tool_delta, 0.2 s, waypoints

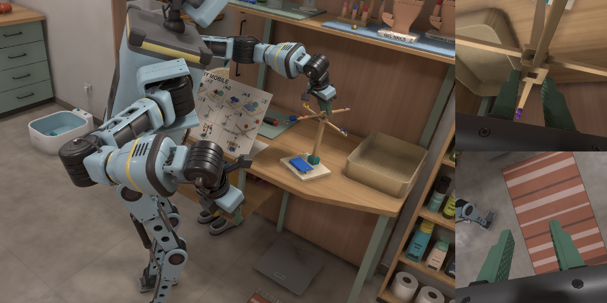R 56 614 711, 32 89 34, 73 -1 -68, 42. L 435 633 1377, 41 88 23, -47 -1 88, 27. Base. Camera 900, 4 53 85, 100 -8 0

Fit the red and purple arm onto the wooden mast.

L500500501500500500493 B500500500
